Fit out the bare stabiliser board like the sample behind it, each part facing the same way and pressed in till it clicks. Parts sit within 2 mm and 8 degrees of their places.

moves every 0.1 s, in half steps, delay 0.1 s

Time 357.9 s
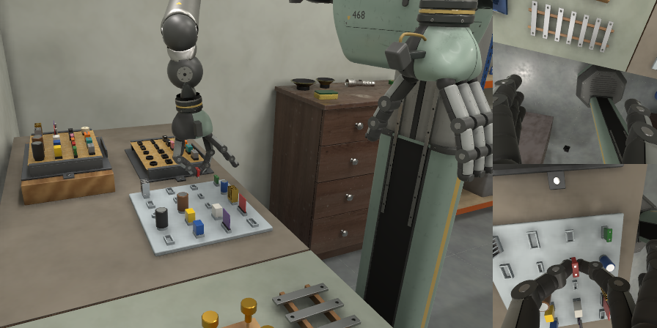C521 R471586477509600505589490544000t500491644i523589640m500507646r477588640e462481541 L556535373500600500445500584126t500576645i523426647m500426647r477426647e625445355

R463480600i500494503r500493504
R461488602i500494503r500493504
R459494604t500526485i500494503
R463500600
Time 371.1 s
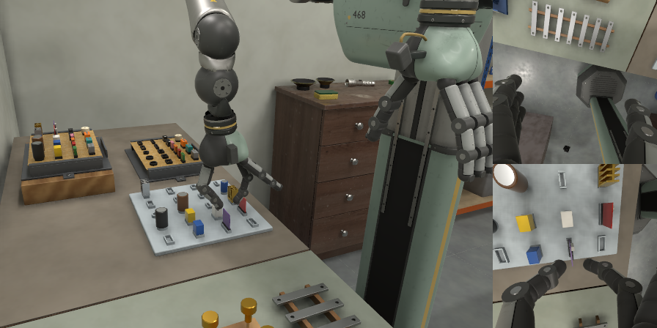C521 R495588429510599506589489544021t500480645i523603629m500519646r477602629e472483491 L556535373500600500445500584126t500576645i523426647m500426647r477426647e625444355

R501504504e500508500
Re500504500
hold
R500500502t500501500m500499500
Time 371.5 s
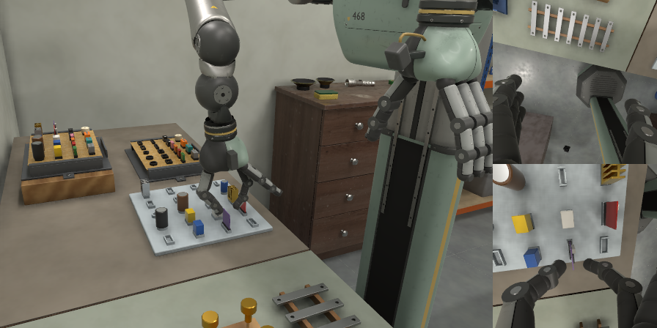C521 R495589430510599505589489544021t500480645i523603629m500519646r477602629e472483491 L556535373500600500445500584126t500576645i523426647m500426647r477426647e625445355

R499512504t500505500m500496500
R499524506
R499528506t500505500m500496500
R499524504t500505500m500496500
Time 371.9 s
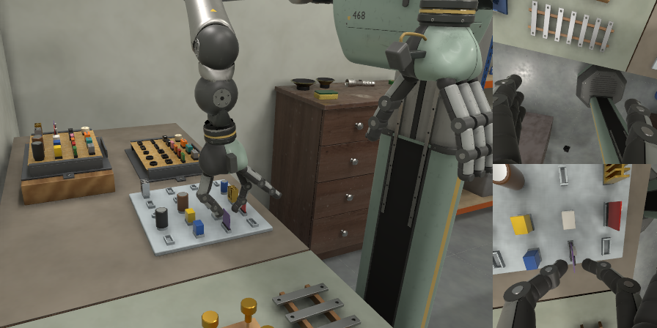C521 R495593430510599506589489544015t500483645i523603629m500515646r477602629e473486490 L556535373500600500445500584126t500576645i523426647m500426647r477426647e625445355

R500514502t500505500m500496500
R502504502t500505500m500496500
Rt500505500m500496500
Rt500505500m500496500
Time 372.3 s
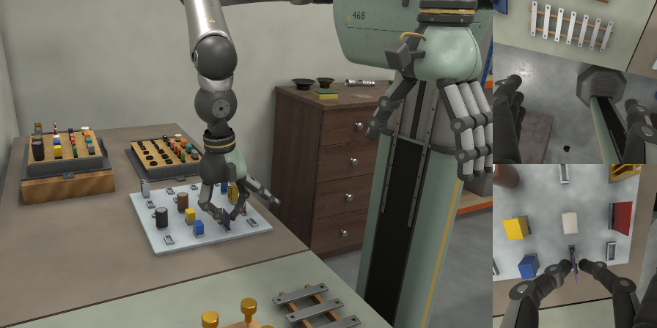C521 R495596430510599505589489544005t500488645i523603629m500511646r477602629e473487490 L556535373500600500445500584126t500576645i523426647m500426647r477426647e625445355

Rt500505500m500496500
Rt500503499m500495498
Rt500511494i500497503m500482491r500498502
R501490504t500518489i500494505m500471482r500495505
